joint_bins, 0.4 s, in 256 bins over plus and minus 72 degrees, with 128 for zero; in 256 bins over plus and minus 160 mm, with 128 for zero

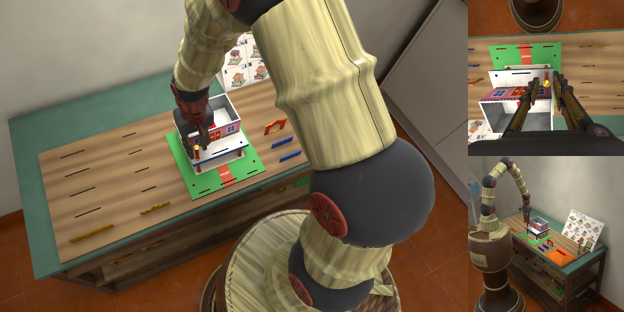R joints 17 13 35 108 0 24 8, 465 -133 178, 0 0 -100, 42 91 0, 32. Torso joints 332. Base. Camera 120 173 984, 27 -39 -88, -76 -65 6

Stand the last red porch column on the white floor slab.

131 121 123 130 128 137 125 69 128 128 128 128
